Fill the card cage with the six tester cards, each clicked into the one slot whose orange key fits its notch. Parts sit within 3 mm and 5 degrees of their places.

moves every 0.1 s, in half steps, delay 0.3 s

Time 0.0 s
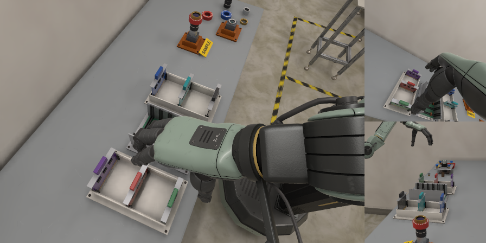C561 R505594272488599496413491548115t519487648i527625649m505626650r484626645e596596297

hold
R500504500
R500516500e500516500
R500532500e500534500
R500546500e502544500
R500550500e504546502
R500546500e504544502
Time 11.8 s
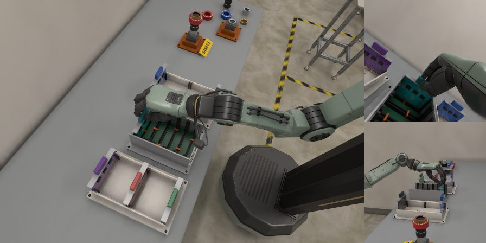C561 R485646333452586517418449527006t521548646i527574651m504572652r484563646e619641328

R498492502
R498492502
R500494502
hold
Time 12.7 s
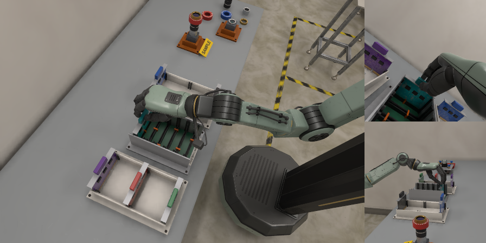C561 R485645333453587518418450527007t521546648i527573651m505571652r484563646e619640328

R504482498500500500500t500499499i500500499m500500499r500502500
R502472496t500499500i500501500r500502500
R488470480t499494501i500504500m500505499r500507500
R472472462498502498500t499490501i500506500m500508499r500509499
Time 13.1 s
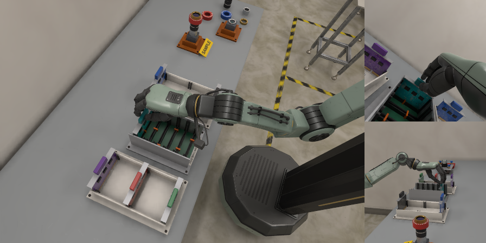C561 R486643332453586518418450527010t521544647i527574651m504572652r484564646e619640328

R456478440498504496500t499487501i500508499m501510498r500514500
R444482422498504496500i500505499
R440486414498504496500m500503499r500509500
R440490414498504496500r500505500
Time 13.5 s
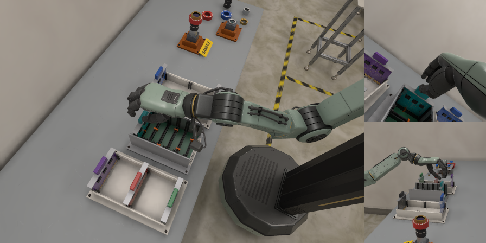C561 R480637324454587517418451529026t520535648i527580650m505580651r484574645e610636324

R440498414498504496500
R442504418498504496500
R452512430498502498500
R462518446498502498500
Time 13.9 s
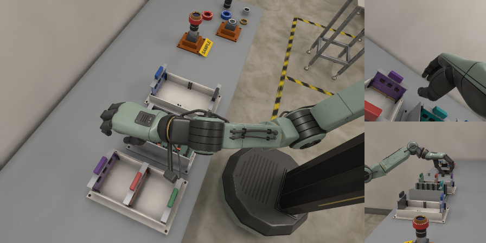C561 R467635305458589518417454533034t519530649i527583650m505583650r484583645e595626314

R478522468
R490522486
R498516496
hold
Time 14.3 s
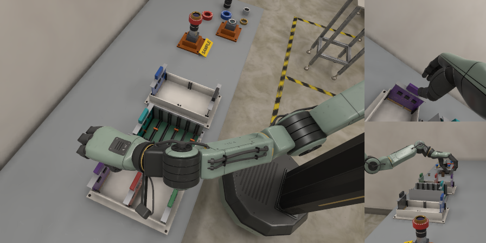C561 R458639293460590518417457535034t519530649i527583650m505583650r484583645e587617306

hold
R500516500t500502500i500499500m500498500r500498500
R500530500498500500500t500506500i500496500m500495500r500495500
R500532502
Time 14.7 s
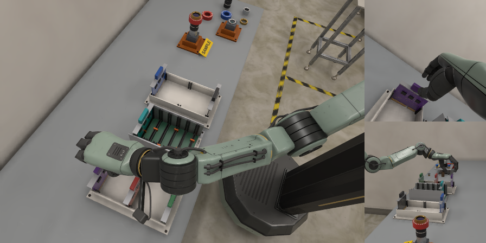C561 R458641292460590517417456535034t519530649i527583650m505583650r484583645e587617306

R500522502t500505500i500496500m500495500r500495500
R500514500t500504500i500496500m500495500r500495500
R500508500t500504500i500496500m500495500r500495500
Rt500504500i500496500m500495500r500495500
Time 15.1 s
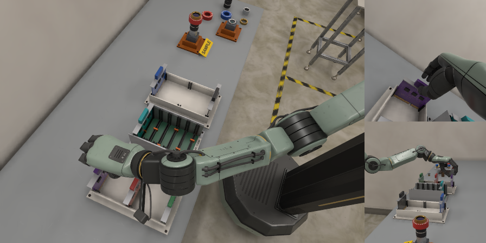C561 R457647293460590517417457535024t520535649i527579650m505578650r484578645e587618307

Rt500504500i500496500m500495500r500495500
Rt500504500i500496500m500495500r500495500
Rt499500500i500496500m500499500r500495500
Ri500495500r500495500
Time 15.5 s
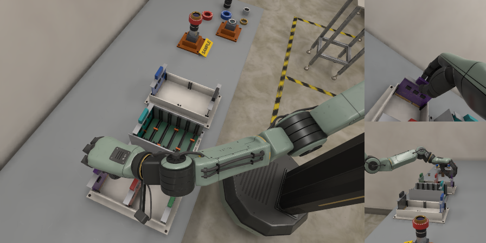C561 R457648293460590517417457535014t520540649i527574650m505572650r484572645e588618307

Rt500503499i501500500m501498499
R500500500t501511497i500497499m501496499
R498492500498500496500t502519494i500493497m501494498
R496482502496500490500t502522493i499489496m500493497
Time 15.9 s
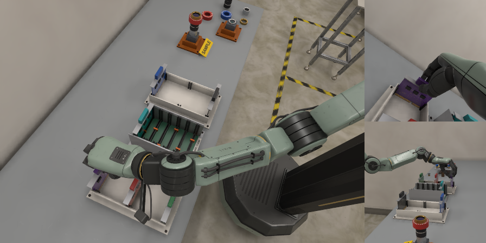C561 R457648292460590517417457535013t519539649i527570650m505571650r484566646e588618307

R494466504492500482500m500492497
R494454504490500478500
R496438502494500486500
R502430502498500494500
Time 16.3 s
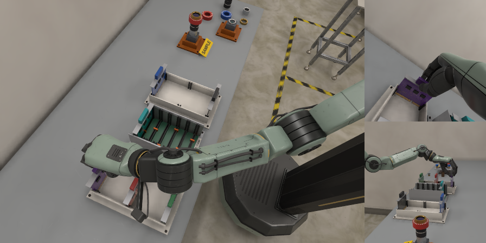C561 R457646293465593515415462536008t520543648i527570650m505570650r484565645e586616307

R512426510
R522426524
R538436542
R550446558
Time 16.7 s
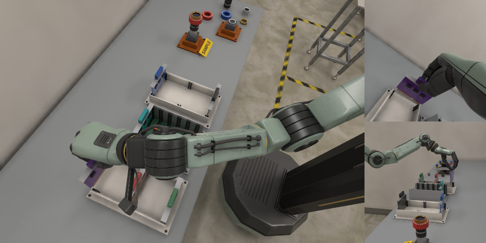C561 R458630294473596511412471537008t520543649i526570649m505569650r484565645e580609307

R558458566
R564468570
R566478572
R566488574
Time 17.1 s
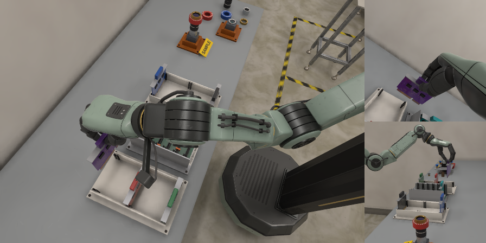C561 R466618303473596511412471537008t520543649i526570649m505569650r484565645e582613310

R566502574500500498500
R564516572
R552530558
R534538538
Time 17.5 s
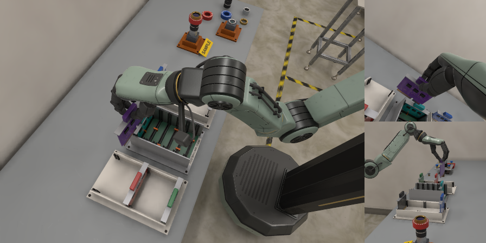C561 R483614320473596510412471537008t520543649i526570649m505569650r484565645e591624320

R518536520
R508528508
R502516504
hold
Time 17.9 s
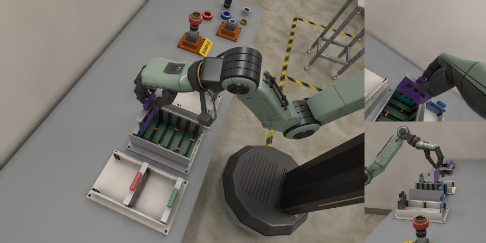C561 R491621329473596510412471537008t520543649i526570649m505569650r484565645e600631325

hold
hold
hold
R502510498504494502500
R504524498506488504500
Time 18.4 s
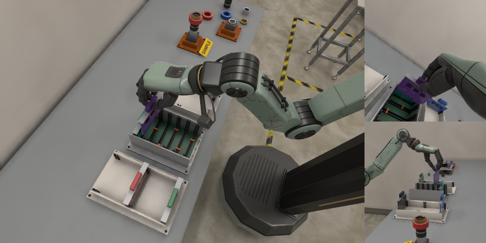C561 R491623330474596511412471537008t520543649i526570649m505569650r484565645e601631325

R506532500504492502500
R504534500t500519493
R502538498502500504500
R502544498504500510500
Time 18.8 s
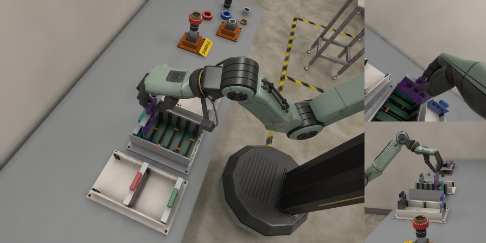C561 R492628330472595512410469531008t520543649i526570649m505569650r484565645e605634326

R504546500506500516500
R506542500508500520500
R508538498508500522500
R506540498508500518500
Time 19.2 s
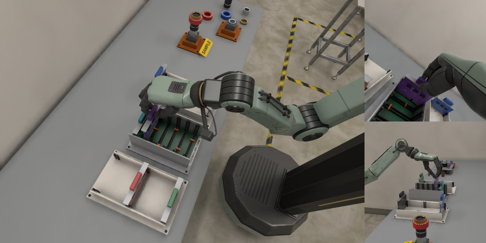C561 R492637330465593515412462530008t520543649i526570650m505569650r484565645e614638326

R502546500504500510500
R498546502
R498540504t500516494i500487495m501491495
R500534502
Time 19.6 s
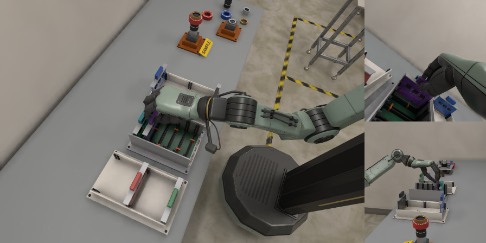C561 R493643329454587519418450528008t520544648i526572650m505571651r484565645e624642327

R498530498
R496520496t500513496i500485495m500489496
R496506498t502516495i500487496m500491497
R498492502
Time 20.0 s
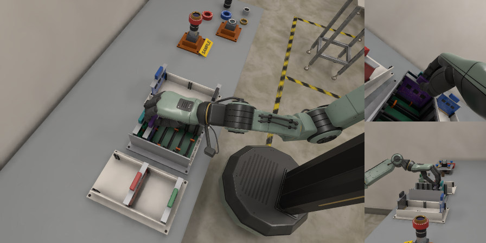C561 R493647329453586519419449528007t520546647i527573650m505572650r484565645e625642327

R500492502
hold
R500494500
hold
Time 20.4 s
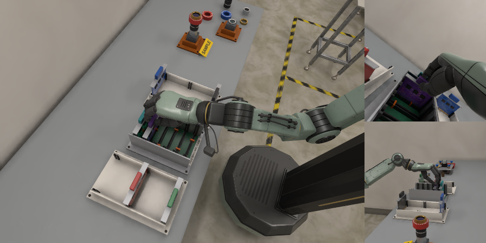C561 R493646329454587519418451528008t520545648i527573650m505572651r484565645e625642327

hold
R500496500t500509497i500494498m500496498
R502498500t500501500i500501500m500501500
R502496498t500499500r500501500
R504490498i500501500m500501500
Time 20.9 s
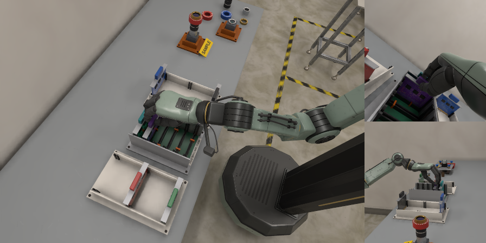C561 R493646329455587519418451528009t520544648i527573650m505572651r484565645e624642327

R504480498r500502500
R506472496t500499500i500501500m500501500r500502500
R508472478t500495500i500504500m500505500r500506500
R512474454500502496500t500490500i500507500m500508499r500510500
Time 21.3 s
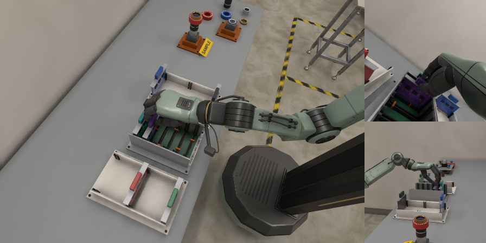C561 R493644329454587519418450528012t520543648i527575650m505574651r484566645e624642327

R518478428498502494500t500489500i500508500m500508499r500514500
R522482408496502494500r500511500
R524484402496502496500i500501500
R526488400496502494500
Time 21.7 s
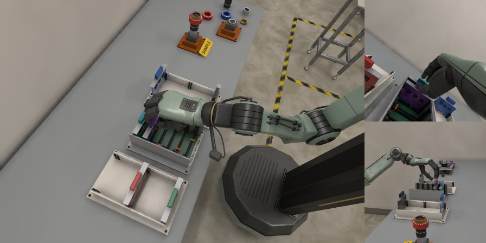C561 R496638320456588519417452529028t520534648i527581650m505581650r484577645e622641323

R526494402496504494500r500501500
R524496400496504494500
R524502400496502494500
R524504404496502494500
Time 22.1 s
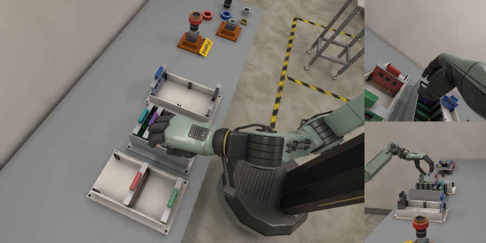C561 R501635300458589517417455532033t520531648i527583650m505583650r484583645e620640317

R520512418
R516518436498500496500
R510520462
R504518482
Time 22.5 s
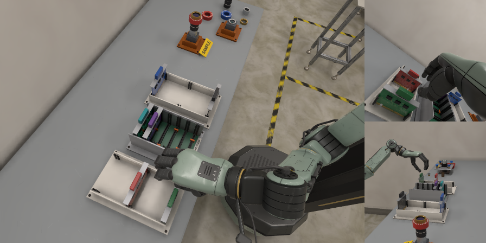C561 R506636278462591516416459535033t520530648i527582650m505583650r484583645e618637307

R502512494
hold
hold
hold
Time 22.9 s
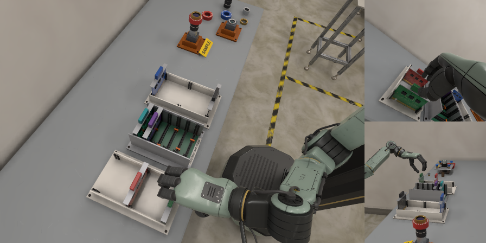C561 R508640271463592516415460535033t520530648i527582650m505583650r484583645e618636303

R500516502t500502501i500495500m500496500r500497500
R500532504500500498500t500504501i500494500m500494500r500495500
R500532502t500504500i500493500r500495500
R498520500t500506500i500493500m500494500r500495500
R500514500t500506500i500493500m500494500r500495500
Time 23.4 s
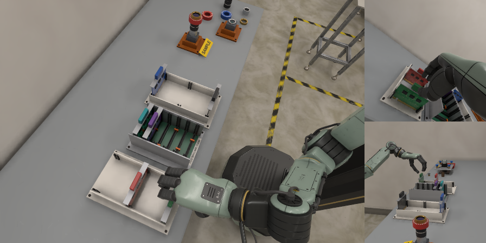C561 R508642271463592515415460535032t520531649i527581650m505582650r484583645e619636304

R500508502i500493500m500494500r500495500
Rt500505500i500493500m500494500r500495500
R500500500t500506499i500493499m500494499r500495500
Rt499501499i500498499m500494499r500495500
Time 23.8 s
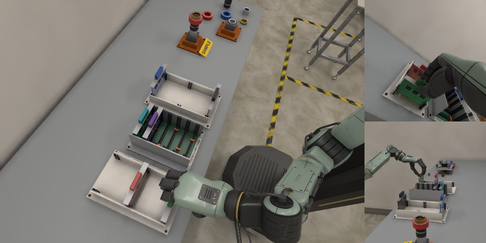C561 R508648271464592516415461535015t520538649i527571651m505573650r484575645e620637305

Rt500506498i500495498m501498499r500494500
Rt501514496i500491497m501498499r500492500
Rt502522493i499487496m501496498r500493500
Rt502524492i499486495m500495497
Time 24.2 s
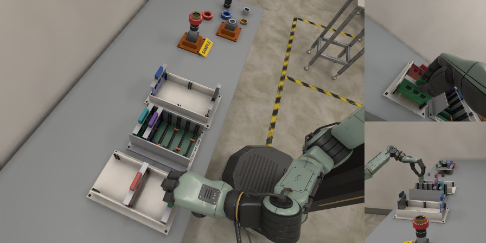C561 R508648271464592515415461535011t520538649i527568651m505568650r484569646e620637305

R500492500498500498500t502522493
R498482502496500492500
R496468502494500486500
R494454502494500484500
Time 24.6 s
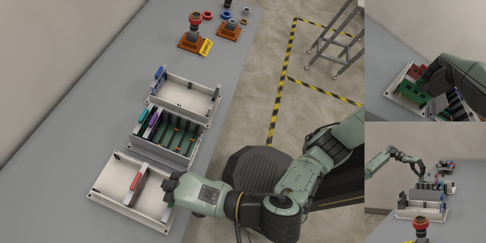C561 R508648271465592515415461535008t520541649i527567651m505568650r484561646e620637305

R496440502496500490500
R498432506
R498436524
R494446550
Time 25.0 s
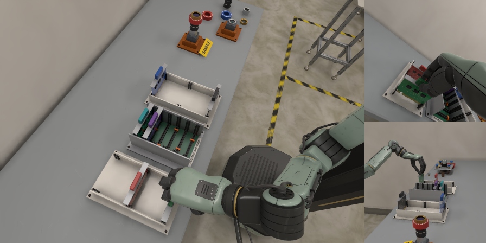C561 R508640271473596511412471537007t520541649i527567651m505568649r484561646e613633302

R488456572
R486466586
R486472592
R486476592
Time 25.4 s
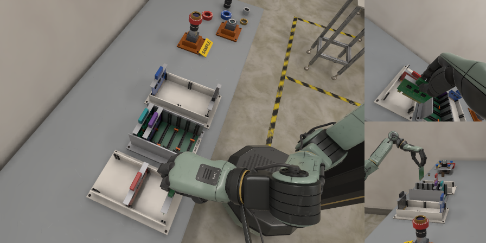C561 R507628277474596511411472537007t520541649i527567651m505568649r484561646e609631302

R486480592
R486486594
R484492594
R486496592
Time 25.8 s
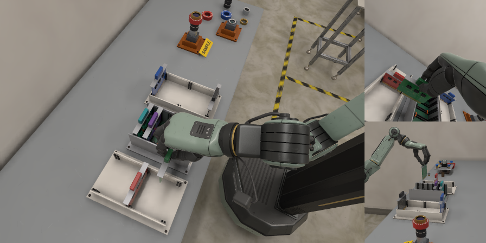C561 R504621299474596511411472537007t520541649i527567650m505568649r484561646e605632312

R488504578
R492512560
R494516536
R498516518
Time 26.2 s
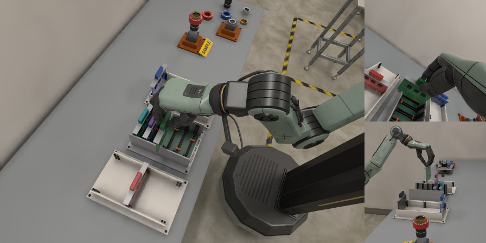C561 R500619319474596511411472537007t520541649i527567650m505568649r484561646e604633321

R500510506
hold
R500500500
hold
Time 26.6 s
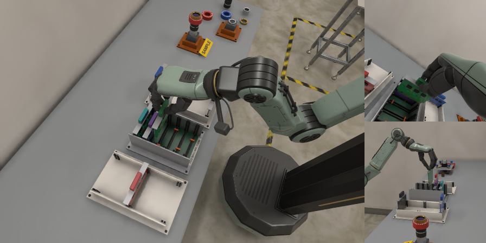C561 R499623327474596511411472537007t520541649i527567650m505568649r484561646e606634324

hold
Rt503522493m500496499
R500502500
R500510500498502500500
R500522500494504500500
R500530500
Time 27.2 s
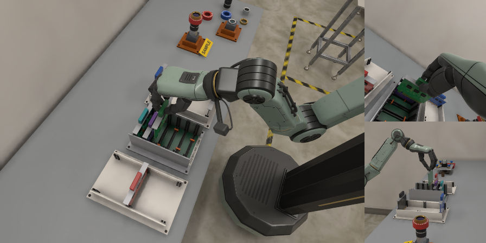C561 R499623327474596511411472537007t520541649i527567651m505568650r484561646e606634324

R500534500
R502538498502500506500
R504544498504500512500
R506546498508500518500
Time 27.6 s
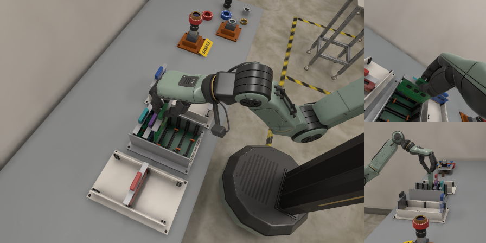C561 R499628326474596509412473539007t520541649i527567651m505568650r484561646e608635324

R506542498510500524500
R506540498510500524500
R506540498508500522500
R502546500506498512500t504520493i499484494m501493497
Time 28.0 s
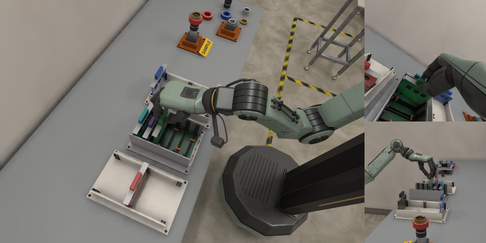C561 R500638326465593513415462538008t519541649i527567651m505569650r484561646e621641325

R500546502
R498542502
R498536502
R496528500t503517494i499480493m501490496
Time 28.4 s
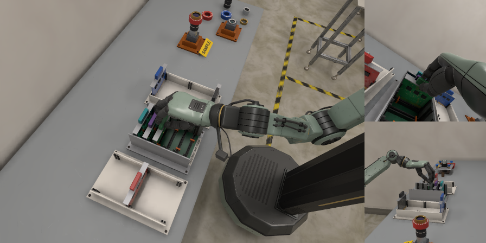C561 R500644326453587518421450535008t520543648i527570651m505571651r484561646e630644327

R496522496t502518494i500482494m501491496
R496508498
R496496502
R496494500500500500500
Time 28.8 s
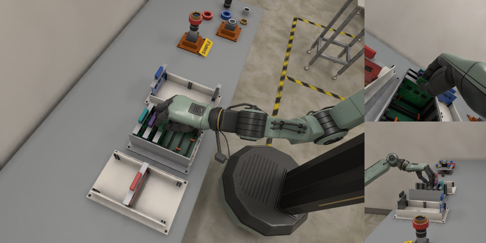C561 R500647326453586518421450535008t520545648i527571652m505572651r484561646e631644327

R498494500
hold
hold
R500498498t501510497i499492497m500496498
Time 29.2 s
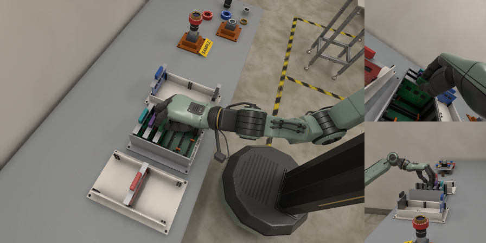C561 R500646326454587517420451535008t520543648i528570652m506571651r484561646e630644327

R500500498t500501500i500501500m500501500
R502496498t500499500r500501500
R502490498m500501500
R502480498t500499500i500500499r500502500
R506470500t500499500m500501500r500502500
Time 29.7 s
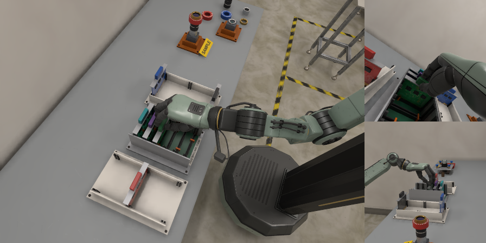C561 R500646326454587517420451535012t520542649i528572652m506573651r484561646e631644327

R520470512500500498500t500496500i500505500m500504500r500506500
R536474526500500496500t500492500i499509499m500507499r500509499
R554478542500500496500t500490500i499510499m500509499r500514500
R568480552498500494500t500492500
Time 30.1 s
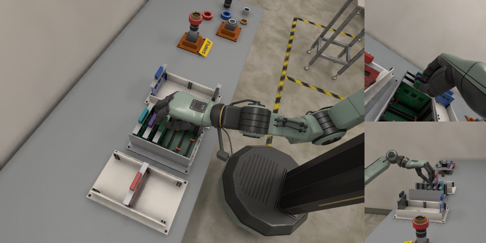C561 R501641326453587517421450535013t520541649i528572651m506574651r484563645e630644326

R574486558498500492500r500512501
R576490558500500492500r500507500
R576494558500502494500
R574498558498502494500m500499500
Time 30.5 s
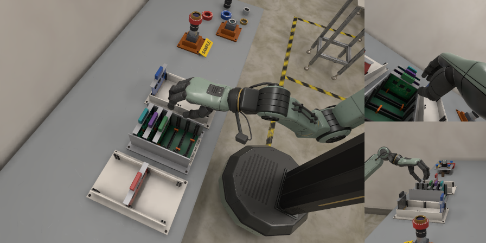C561 R514636336456589516419454535033t519530649i528583650m506583650r484578645e637645329

R576502558498500492500
R574506556500500492500
R562514548500500494500
R548520536500500496500
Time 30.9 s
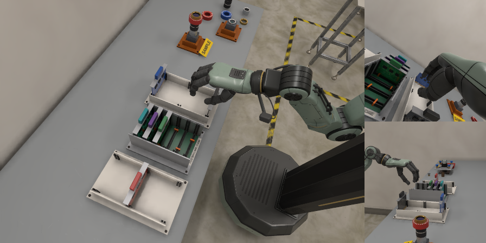C561 R531635348460591515417458536035t519529649i528583650m506583650r484583645e649647332

R528522522
R514520512
R504512504500502498500
hold
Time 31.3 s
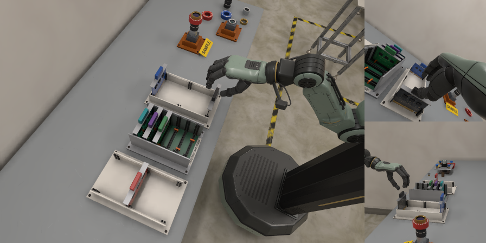C561 R544639358463592515415460535034t519529649i528583650m506582650r484583645e663646330

R500500500
hold
hold
hold
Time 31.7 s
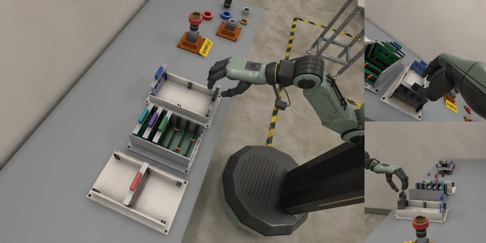C561 R545641358464592515415461536034t519529649i528583650m506582650r484583645e664646330

R500516500t500504500i500496500m500496500r500497500
R500530502502500500500t500505500i500494500m500494500r500495500
R500530502t500505500i500494500m500494500
R500520500t500504500i500494500m500494500r500495500
R500514500t500504500i500494500m500494500r500495500
